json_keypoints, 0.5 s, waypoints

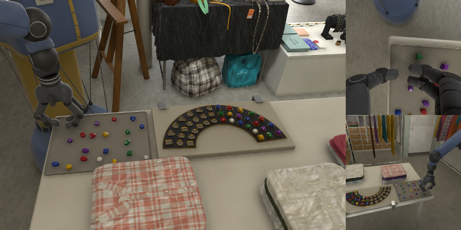R 559 -259 11, 0 0 -100, 59 81 0, 19, tips 0 -21 158, 15 20 160, -15 20 160. Base. Camera 1339 -529 725, -52 54 -66, 70 71 3
{"arm": {"points": [558.6, -258.5, 130.7, 547.1, -274.5, 10.8, 570.0, -243.0, 10.7], "thumb": [0.0, -21.4, 158.1], "index": [15.2, 20.0, 159.8], "middle": [-15.2, 20.0, 159.8]}, "base": [0.0, 0.0, 0.000]}

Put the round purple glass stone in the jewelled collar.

{"arm": {"points": [573.1, -262.6, 160.4, 561.6, -278.6, 40.5, 584.3, -247.3, 40.4], "thumb": [0.0, -20.7, 157.5], "index": [15.2, 20.3, 159.9], "middle": [-15.2, 20.3, 159.9]}, "base": [-0.1, -0.1, 0.000]}
